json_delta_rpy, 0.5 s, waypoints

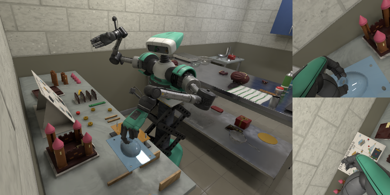R 495 -145 492, 62 78 -4, 73 -60 -33, 96, tips 15 -12 123, 21 106 124, 4 106 125, -13 107 122, -28 104 102. L 620 441 174, 1 0 -100, -98 -20 -1, 17, tips 15 -30 124, 24 -60 125, 7 -62 126, -10 -42 56, -22 -42 51. Base. Camera 920 924 658, -55 -71 -45, -81 58 7

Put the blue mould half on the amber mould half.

{"right": {"position": {"x": -0.1, "y": -0.1, "z": 0.0}}, "left": {"position": {"x": -53.8, "y": -89.6, "z": 15.4}, "grip": 0.02, "thumb": {"thumb_x": 0.1, "thumb_y": -9.8, "thumb_z": -2.5}, "index": {"index_x": -0.7, "index_y": 3.9, "index_z": -1.1}, "middle": {"middle_x": -0.8, "middle_y": 6.7, "middle_z": -2.7}, "ring": {"ring_x": -0.1, "ring_y": -0.2, "ring_z": -0.2}, "little": {"little_x": 0.4, "little_y": 0.0, "little_z": 0.0}}}
